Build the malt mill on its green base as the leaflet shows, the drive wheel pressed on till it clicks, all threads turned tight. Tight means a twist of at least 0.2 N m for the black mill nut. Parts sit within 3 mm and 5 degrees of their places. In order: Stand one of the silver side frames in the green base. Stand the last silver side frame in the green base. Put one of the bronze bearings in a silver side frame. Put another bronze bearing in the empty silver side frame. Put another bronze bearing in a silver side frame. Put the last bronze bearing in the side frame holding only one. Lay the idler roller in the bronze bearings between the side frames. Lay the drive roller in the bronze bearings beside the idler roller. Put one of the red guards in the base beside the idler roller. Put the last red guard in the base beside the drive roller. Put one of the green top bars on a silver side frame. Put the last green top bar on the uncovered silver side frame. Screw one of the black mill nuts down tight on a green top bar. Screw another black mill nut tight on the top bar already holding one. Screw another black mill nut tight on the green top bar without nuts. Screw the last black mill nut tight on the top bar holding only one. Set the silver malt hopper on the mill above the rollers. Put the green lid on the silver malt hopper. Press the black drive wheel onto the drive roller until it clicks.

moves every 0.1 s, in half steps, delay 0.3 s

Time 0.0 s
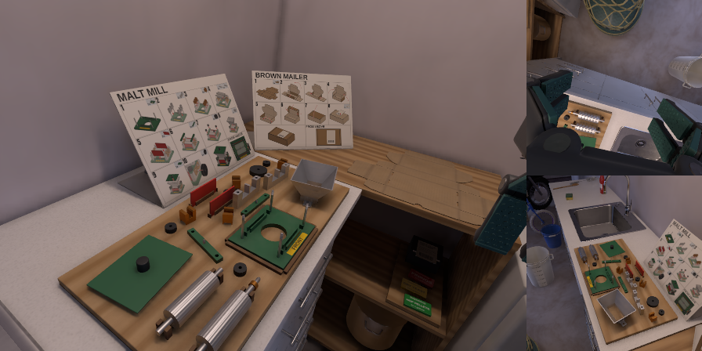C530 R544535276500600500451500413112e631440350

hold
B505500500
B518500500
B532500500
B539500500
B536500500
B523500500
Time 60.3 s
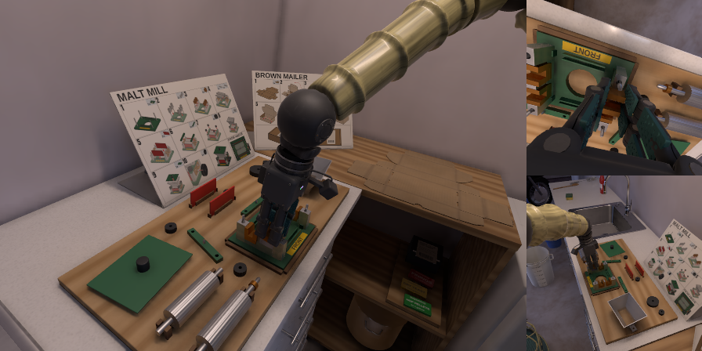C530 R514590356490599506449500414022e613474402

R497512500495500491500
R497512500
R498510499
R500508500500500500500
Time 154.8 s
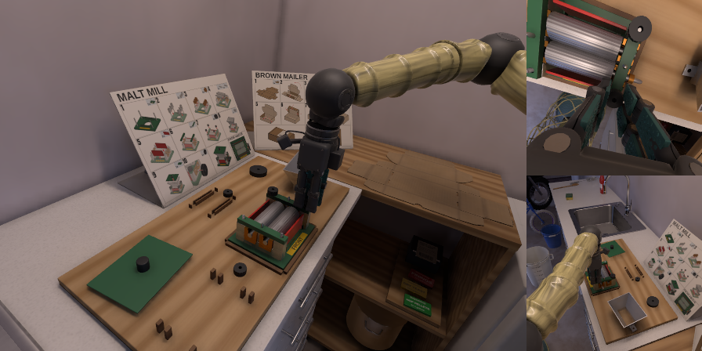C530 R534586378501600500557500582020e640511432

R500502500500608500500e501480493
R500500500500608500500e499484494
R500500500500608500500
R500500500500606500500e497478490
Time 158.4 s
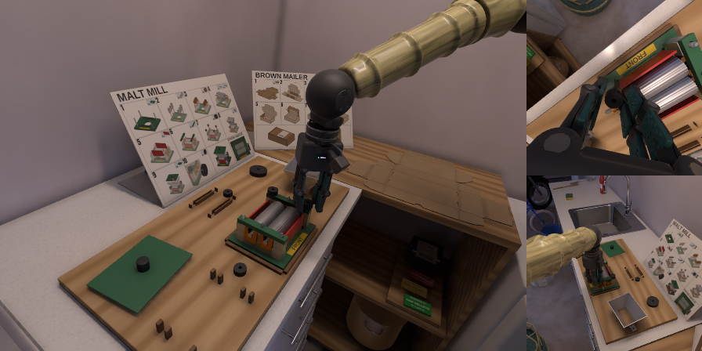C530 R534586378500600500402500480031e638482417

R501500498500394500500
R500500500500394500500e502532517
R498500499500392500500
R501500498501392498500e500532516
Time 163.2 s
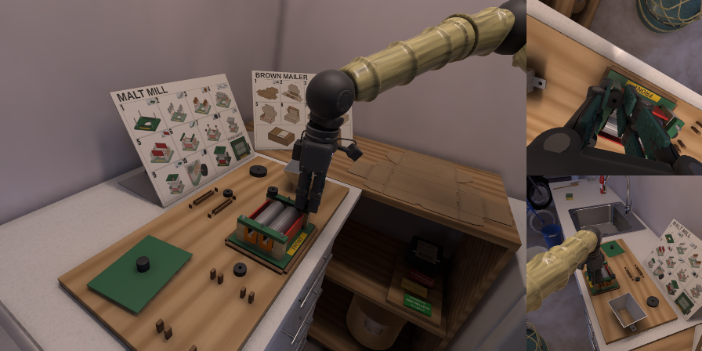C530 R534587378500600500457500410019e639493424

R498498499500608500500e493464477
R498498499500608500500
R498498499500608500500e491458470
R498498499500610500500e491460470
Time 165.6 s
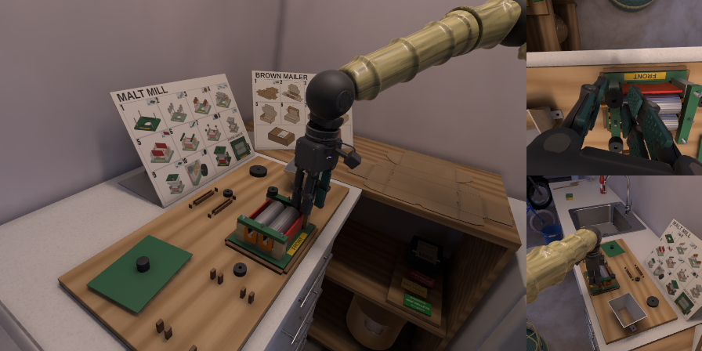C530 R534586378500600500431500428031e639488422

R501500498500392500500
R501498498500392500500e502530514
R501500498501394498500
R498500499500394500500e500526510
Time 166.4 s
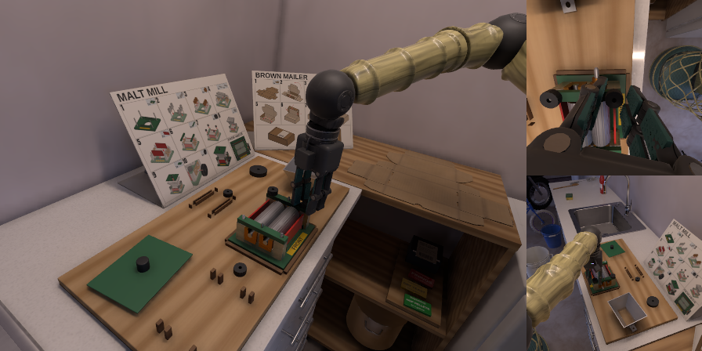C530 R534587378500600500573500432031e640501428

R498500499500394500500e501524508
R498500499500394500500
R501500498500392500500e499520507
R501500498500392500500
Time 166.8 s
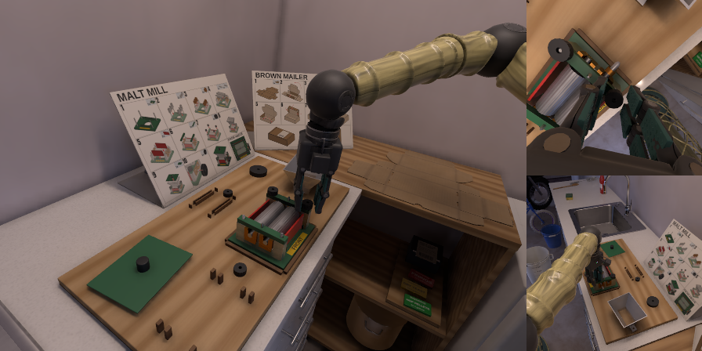C530 R534587378500600500600500505031e640506430

R500498500500394500500e498522506
R500500500501396498500
R498500499500398500500e499516504
R500500497500398500500e501518506
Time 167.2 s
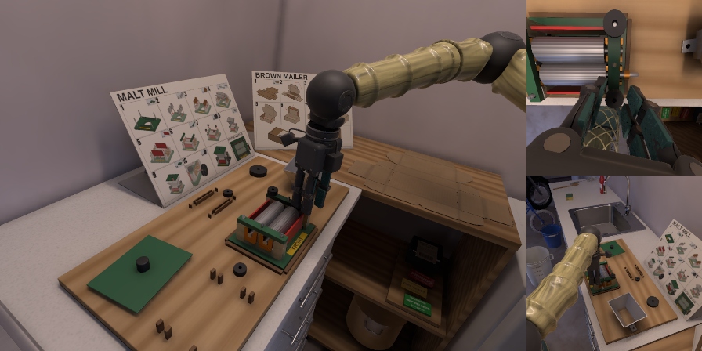C530 R534587378500600500567500575031e640510432

R501500498500410500500
R500500500500448500500
hold
hold
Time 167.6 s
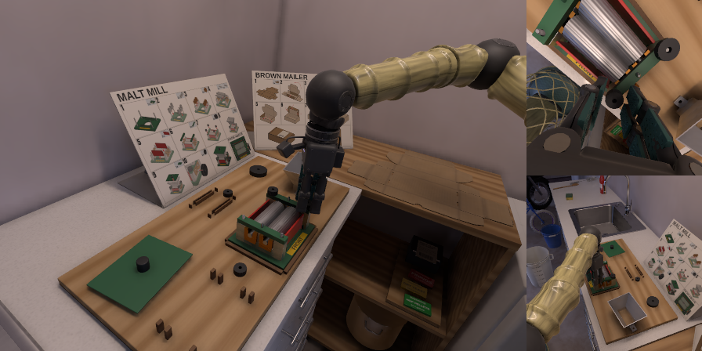C530 R534587378500600501497499600031e640514433

R501498498500542500468e498498499
R501498498500584500500
R500500497500602500500e498486496
R498500499500602500500
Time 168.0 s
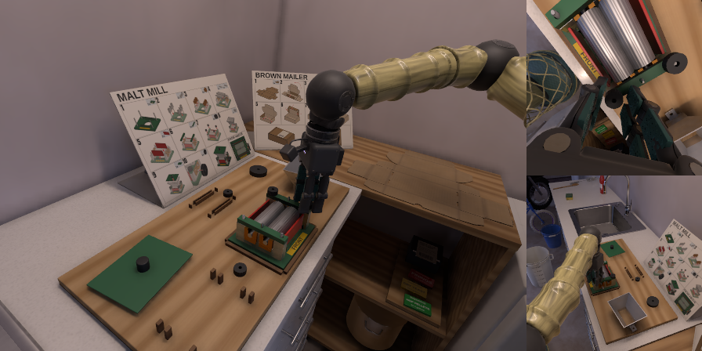C530 R534587378500600500486500599031e640515433

R498500499500604500500e499484494
R500498500500606500500
R501498498500608500500e499484494
R500498500500608500500
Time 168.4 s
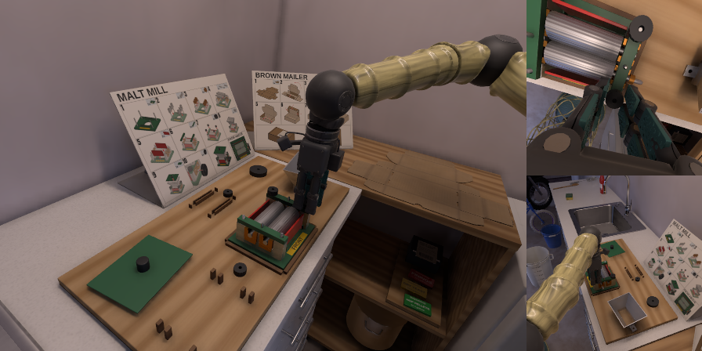C530 R534587378500600500557500582021e640512432

R500498500500606500500e501480493
R498498499500606500500
R498498499502606501500e499480492
R498498499502608501500
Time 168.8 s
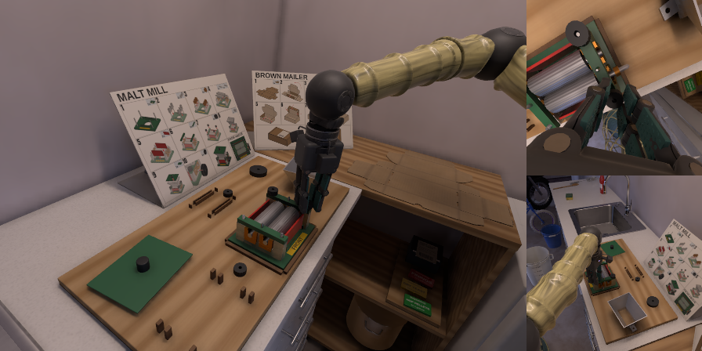C530 R534587378500600500599500517020e640508431

R500498500500608500500e499478492
R500498500500608500500e499478492
R498498499500608500500
R498498499500606500500e497474488
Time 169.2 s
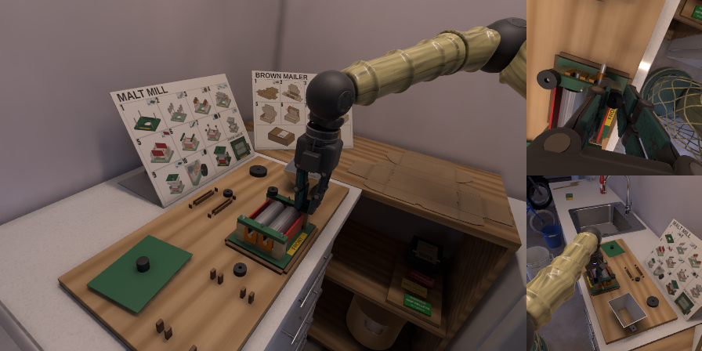C530 R534587378500600500581500442020e640503429

R498498499500608500500e499478489
R498498499500608500500
R500498500500606500500e497470485
R498498499500606500500e497472485
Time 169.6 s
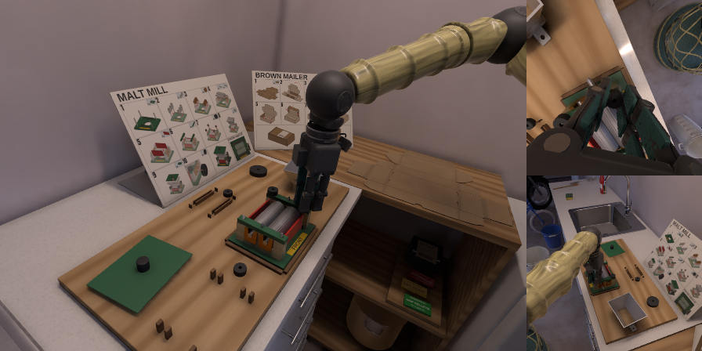C530 R534587378500600500515500401020e640498427

R498498499500608500500e495470483
R498498499500608500500e495468481
R498498499500608500500e495466481
R498498499500608500500
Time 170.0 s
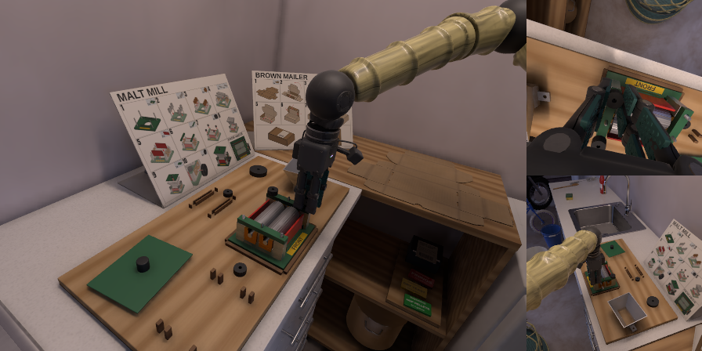C530 R534587378500600500440500420020e639492424

R498498499500608500500e493462474
R498498499500608500500e493464474
R498498499500610500500e491458470
R498498499500612500500e487454465
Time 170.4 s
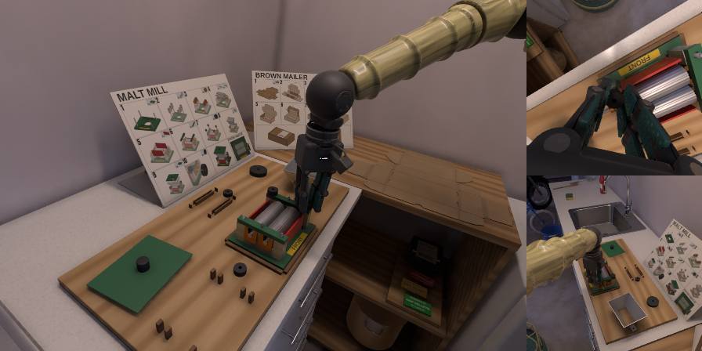C530 R534587378500600500401500487020e638484419

R498498499501612498500e487452462
R498498499501582498500
R498498499500540500500
hold
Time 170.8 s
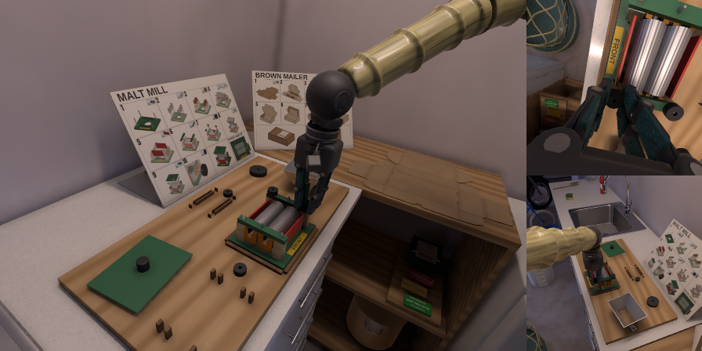C530 R534587378500600500423500564020e636476413

hold
R498498499500490500511
R498498499500452500500e507524521
R498498499500410500500e513544535
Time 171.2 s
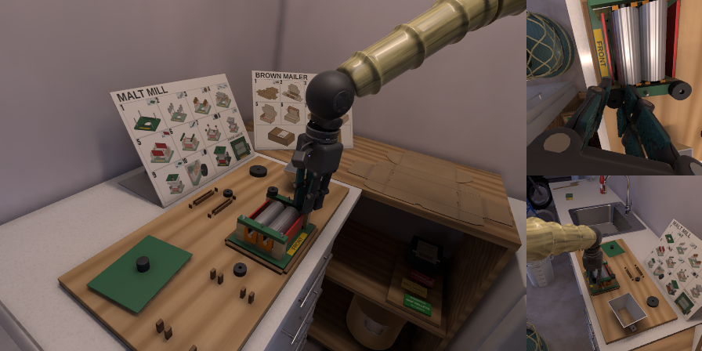C530 R534587378500600500444500583020e635471408

R500502500500390500500e512550540
R502500501500388500500e512548537
R501500498500390500500e510544533
R500500497500392500500e506542528
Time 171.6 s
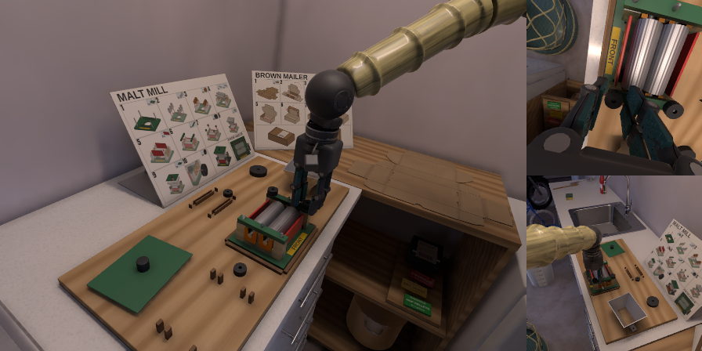C530 R534587378500600500414500550031e636475412

R500500497500392500500
R500500500500392500500e506538522
R500500500500392500500
R500500500500394500500e505536519
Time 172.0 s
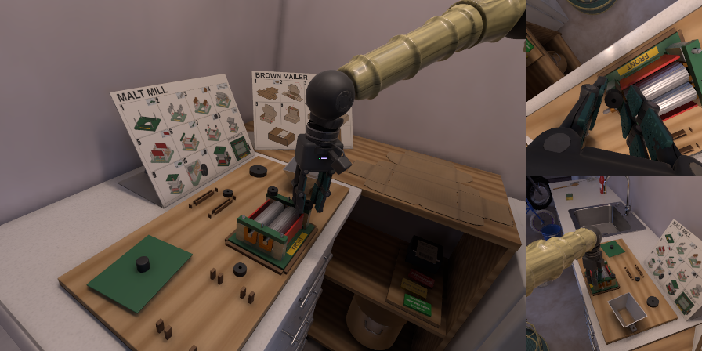C530 R534587378500600500404500472031e638485419

R501500498501392498500
R500500497500392500500e502532517
R500500497500394500500
R500500500500392500500e502530514
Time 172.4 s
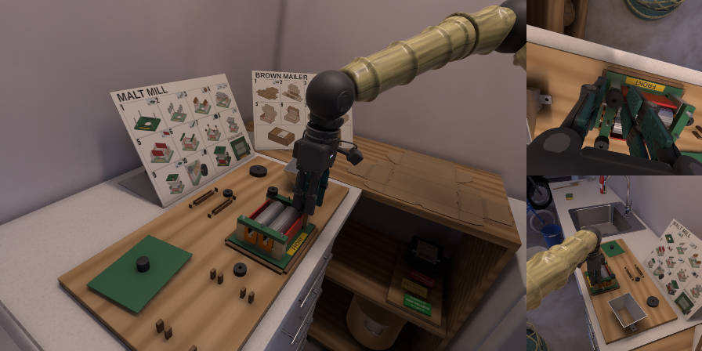C530 R534587378500600500453500412031e639492424

R500500500500392500500
R500500500500392500500e503530512
R500500500500394500500
R498500499500394500500e500526510
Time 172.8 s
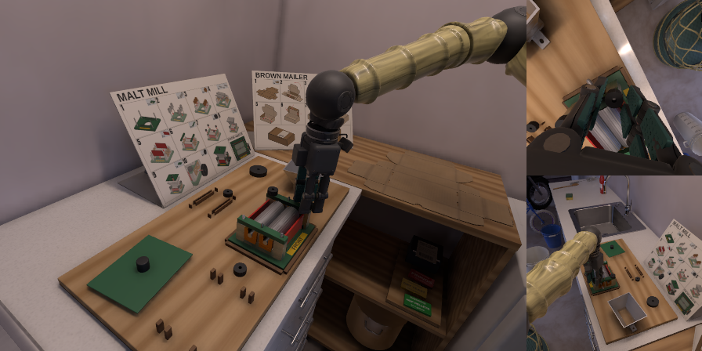C530 R534587378500600500531500405031e639498427

R500500497500392500500
R501500498501392498500e500524510
R501498498500394500500
R500500500500392500500e501522508
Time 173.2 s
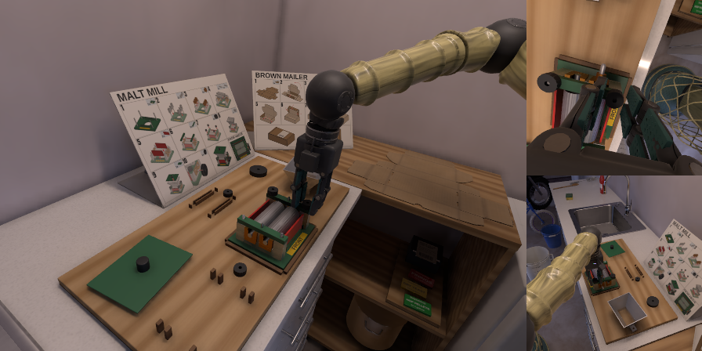C530 R534587378500600500589500455031e640503429

R500500500500392500500
R498500499500396500500e499522507
R498498499500398500500
R501500498500398500500e496522505
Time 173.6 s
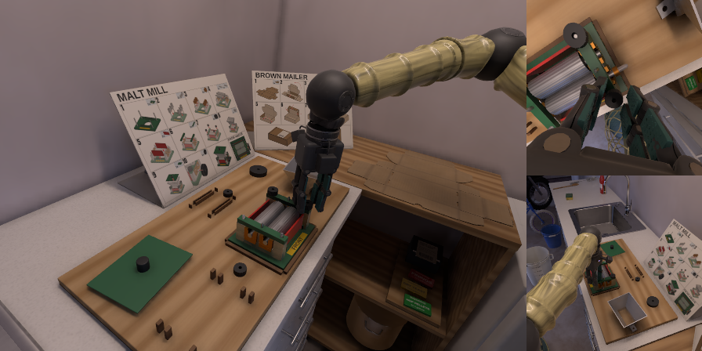C530 R534587378500600500595500533031e640508431

R501500498500398500500
R500502500500428500500
R498500499500468500500
hold
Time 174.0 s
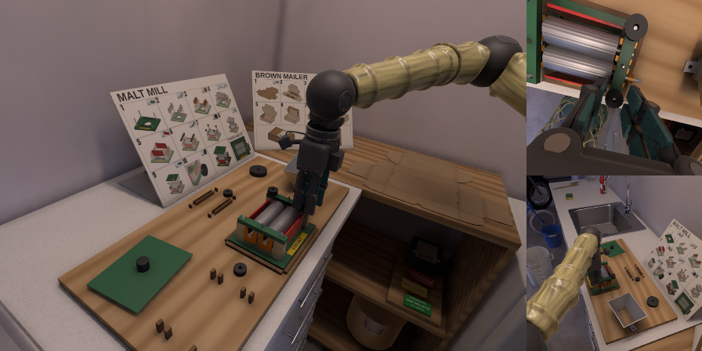C530 R534587378500600500546500589031e640512432

hold
R500498500500544500468e500500500
R500498500500586500500
R501500498500602500500
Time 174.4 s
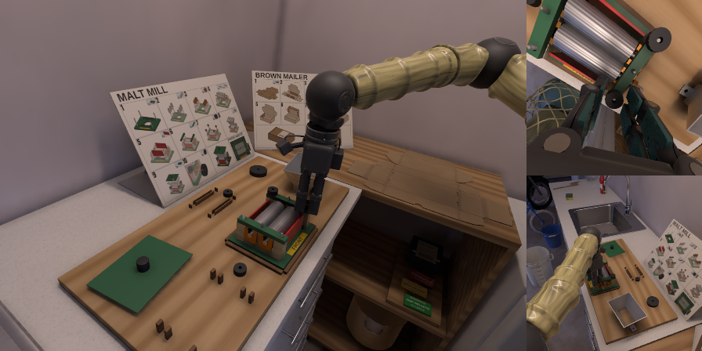C530 R534587378500600500524500597031e640513433

R501500498500602500500e498484493
R501500498500602500500
R501500498500606500500e498482493
R500500497500608500500
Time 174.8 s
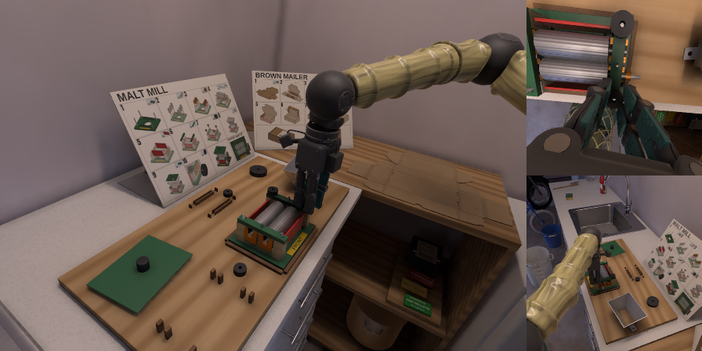C530 R534587378500600500574500567019e640511432

R500500497500606500500e498482493
R500500497500606500500
R500500497500608500500e499480492
R500500497500608500500
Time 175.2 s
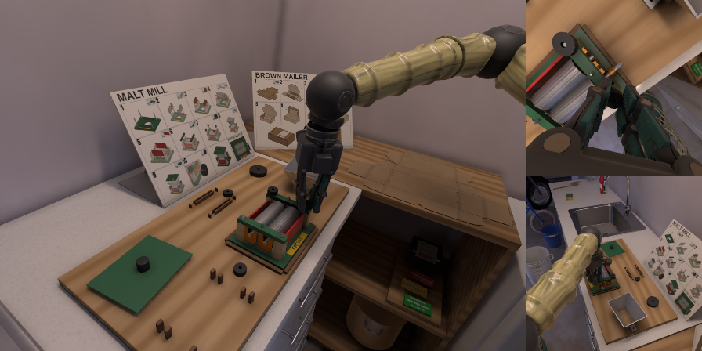C530 R534587378500600500600500496019e640507430

R498500499500608500500e497480490
R498500499500608500500
R498500499500606500500e497478490
R498500499500606500500
